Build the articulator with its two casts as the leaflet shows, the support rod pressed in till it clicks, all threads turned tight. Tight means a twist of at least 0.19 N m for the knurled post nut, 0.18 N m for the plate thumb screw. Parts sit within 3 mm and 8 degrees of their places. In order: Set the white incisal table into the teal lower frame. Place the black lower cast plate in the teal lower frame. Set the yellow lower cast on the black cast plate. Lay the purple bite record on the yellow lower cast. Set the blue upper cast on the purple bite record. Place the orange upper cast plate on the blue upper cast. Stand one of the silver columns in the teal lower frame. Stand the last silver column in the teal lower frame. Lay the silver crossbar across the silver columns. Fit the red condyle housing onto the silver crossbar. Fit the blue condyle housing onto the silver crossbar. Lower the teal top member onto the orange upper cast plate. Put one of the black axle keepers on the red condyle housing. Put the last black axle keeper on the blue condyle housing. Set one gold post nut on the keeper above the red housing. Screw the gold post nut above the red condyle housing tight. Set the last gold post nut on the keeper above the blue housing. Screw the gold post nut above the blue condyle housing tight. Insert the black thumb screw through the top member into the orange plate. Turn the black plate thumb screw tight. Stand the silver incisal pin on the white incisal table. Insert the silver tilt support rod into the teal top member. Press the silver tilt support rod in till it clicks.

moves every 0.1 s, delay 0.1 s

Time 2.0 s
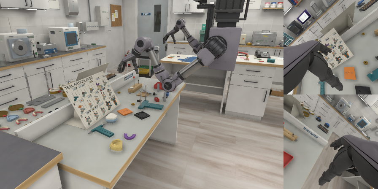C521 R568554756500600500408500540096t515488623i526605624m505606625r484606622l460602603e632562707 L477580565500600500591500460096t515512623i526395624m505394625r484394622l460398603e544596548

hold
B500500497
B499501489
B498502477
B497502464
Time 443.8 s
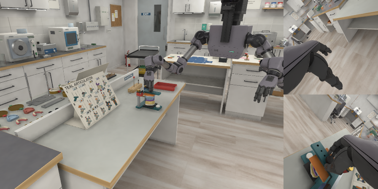C521 R515621589499600499518500402030t515524624i522570625m505570625r489540565l473537559e571593659 L676605512500600500575500566096t515510624i526397625m505396625r489460566l473463559e750599571

R499499501499451499500
R499499501500460499500
R500499500500469499500
R501498499500481500500
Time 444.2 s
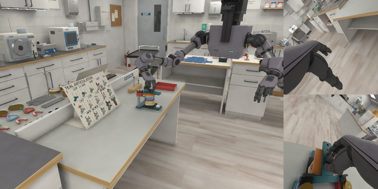C521 R515621589502600498571498429030t515524624i523570625m505570625r489540566l473537559e563572645 L676605512500600500575500566096t515510624i526397625m505396625r489460566l473463559e750599571

R501499500
hold
hold
hold
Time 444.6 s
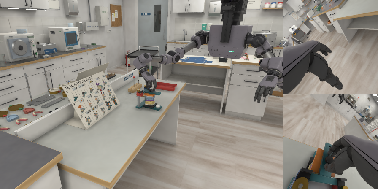C521 R515620590501600499575498434030t515524624i523570625m505570625r489540566l473537559e562569643 L676605512500600500575500566096t515510624i526397625m505396625r489460566l473463559e750599571

hold
hold
R500501500
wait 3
Rt500502500i500497500m500496500
Rt500506500i499494500m500493500
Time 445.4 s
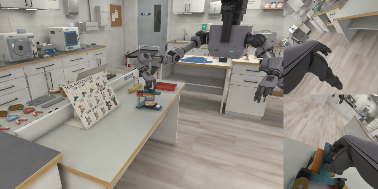C521 R515621590501600499575498434030t515524624i522570625m505570625r489540566l473537559e562569643 L676605512500600500575500566096t515510624i526397625m505396625r489460566l473463559e750599571

R499500500500501500500t500509500i499491500m500495500
Rt500503501i500496500m500495500
R500500500500501500500t501504499m500497499
R500501500500503500500t502517495i499492497m500491496r500501498l500501498
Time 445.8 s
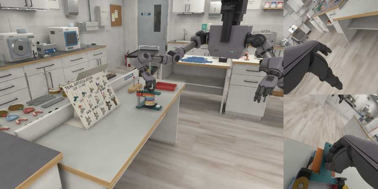C521 R515620590501600499575498433023t515527625i522565626m505565626r489540566l473537559e562570644 L676605512500600500575500566096t515510624i526397625m505396625r489460566l473463559e750599571

R500501500500515500500t503529488i499486495m500486493r500500497l500500497
R500501500500528500500t503532486i499484494m500484492
R501500501500537500500t504533487i499483494m500483493r500500497l500500498
R501500500500542500500t504532487r500500497l500500498
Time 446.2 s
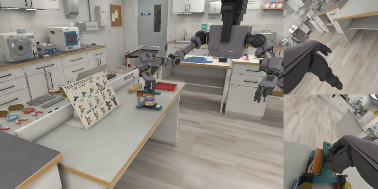C521 R515621589501600499554499416019t514529624i522564625m505564625r489540563l473537556e566584653 L676605512500600500575500566096t515510624i526397625m505396625r489460566l473463559e750599571

R501500500499542500500l500500498
R501500500499537500500m500483492r500500497l500500498
R500500500499524500500
Rt506532487r500501497l500501498
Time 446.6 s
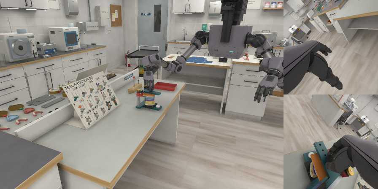C521 R515621589500600498501498400019t513529624i522563625m505564625r489540559l473538554e573596661 L676605512500600500575500566096t515510624i526397625m505396625r489460566l473463559e750599571

R500499500
hold
R500500500500501500500r500501499l500501499
R500500499500509500500
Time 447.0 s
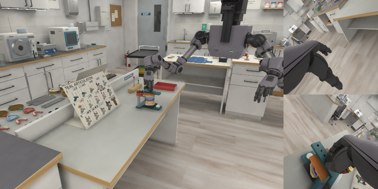C521 R515621589500600498498498400019t514529624i522563625m505564625r488541557l473539552e574597662 L676605512500600500575500566096t515510624i526397625m505396625r489460566l473463559e750599571

R500500499500519500500
R500500500500527500500r500501499l500501499
R500500500500530500500
R500500500500531500500
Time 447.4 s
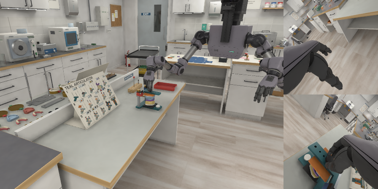C521 R515621589499600498469498405019t514529624i522563625m505564625r488542556l472540551e580602661 L676605512500600500575500566096t515510624i526397625m505396625r489460566l473463559e750599571

R500500500500531500500
R500500500500529500500
R500499500500525500500
R500499500501516500500
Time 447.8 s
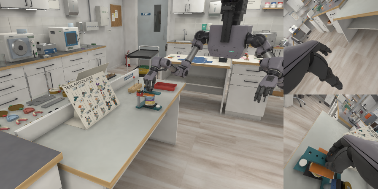C521 R515621589499600498432498426019t514529624i522563625m505564625r488543556l472540551e588605656 L676605512500600500575500566096t515510624i526397625m505396625r489460566l473463559e750599571

hold
hold
hold
R500500500500511500500
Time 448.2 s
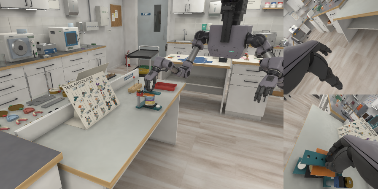C521 R515621589499600499425498433019t514529624i522563625m505564625r488543556l472540551e589605655 L676605512500600500575500566096t515510624i526397625m505396625r489460566l473463559e750599571

R500500500500523500500
R500500499500531500500t506532486
R500500500500534500500
R500500500500535500500
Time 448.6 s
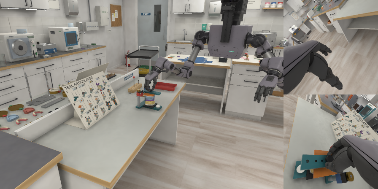C521 R515621589499600499408498462019t515529624i522563625m505564625r488543556l472540551e595604648 L676605512500600500575500566096t515510624i526397625m505396625r489460566l473463559e750599571

R500500499500534500500
R500499499501532500500
R500499500501527500500
R500499500500517501500
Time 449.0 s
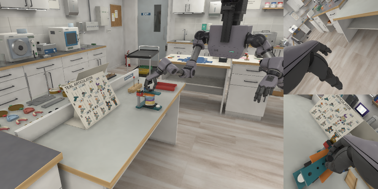C521 R515621589498600500401498512019t515529624i522564625m505564625r488543556l472540551e596599639 L676605512500600500575500566096t515510624i526397625m505396625r489460566l473463559e750599571

hold
R500500500500501500500
hold
hold
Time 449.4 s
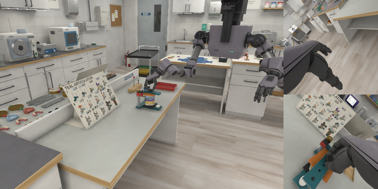C521 R514621589498600500402498518019t515529624i522564625m505564625r488543556l472540551e596598638 L676605512500600500575500566096t515510624i526397625m505396625r489460566l473463559e750599571

R500499500500510500500
R500499500500521500500
R500500500500529499500
R499500500500531499500
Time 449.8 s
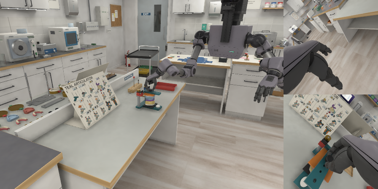C521 R514621589498600500409498541019t515530624i522564625m505564625r488543556l472540551e594594634 L676605512500600500575500566096t515510624i526397625m505396625r489460566l473463559e750599571

R499499500501533500500
R500500500501532500500
R500500500500530500500
R500500500499526500500
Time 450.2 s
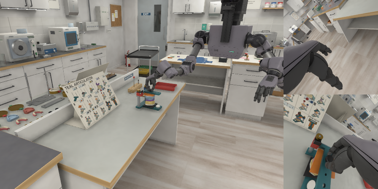C521 R514621589499600502433498574019t514529624i522564625m505564625r488543556l472540551e588581626 L676605512500600500575500566096t515510624i526397625m505396625r489460566l473463559e750599571

R500499501500516500500
hold
hold
hold
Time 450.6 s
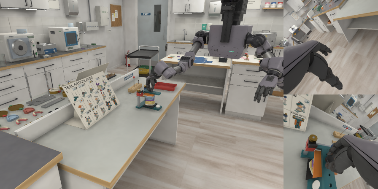C521 R514621589499600502448498585019t513529624i522563625m505564625r488543556l472540551e586576624 L676605512500600500575500566096t515510624i526397625m505396625r489460566l473463559e750599571

Rt505525492i499487496m500487495
R501500500500497500500t502509498i500496499m500495499
R501500500500482500500t500499500i500501500m500501500
R501500500500465500500
R501500500500454500500i500501500
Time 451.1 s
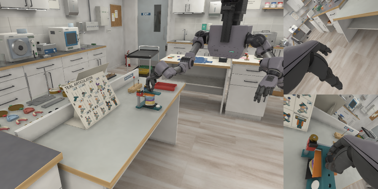C521 R514621589499600501429498570023t514527624i522566626m505565626r488543556l472540551e590585628 L676605512500600500575500566096t515510624i526397625m505396625r489460566l473463559e750599571

R501500500500447500500t499500500m500501500
R501500500500445500500t499498500i500502500m500503500
R501500501500445500500t500495500i500505500m500505500r500499503l500499502
R501500501500444500500t501496500m500504499r500498506l501498505
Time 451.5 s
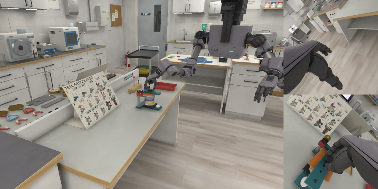C521 R515621589499600500400499500028t513525624i522568626m505568626r488542556l472540551e596600641 L676605512500600500575500566096t515510624i526397625m505396625r489460566l473463559e750599571

R500500501499444500500t501498500i500502500r500498508l501498506
R500500500499445500500t501500500l500499505
R500500501500444500500t501501500r500500504l500500504
R500500501500444500500m500499500r500500503
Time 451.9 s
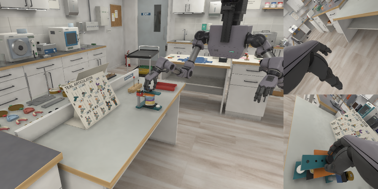C521 R515621589498600499423498436032t514523624i523570626m505571625r489540564l473538557e588604655 L676605512500600500575500566096t515510624i526397625m505396625r489460566l473463559e750599571

R500499501499444499500
R500499501500444498500
R499499501500444499500
R498500501500444499500
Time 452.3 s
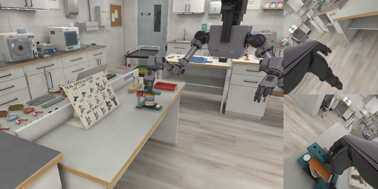C521 R515621589499600499503499400031t515524624i523570626m505570625r489540566l473538559e573596660 L676605512500600500575500566096t515510624i526397625m505396625r489460566l473463559e750599571

R499500501500446498500
R499499500500454498500
R499499500500463499500
R500500501500471500500
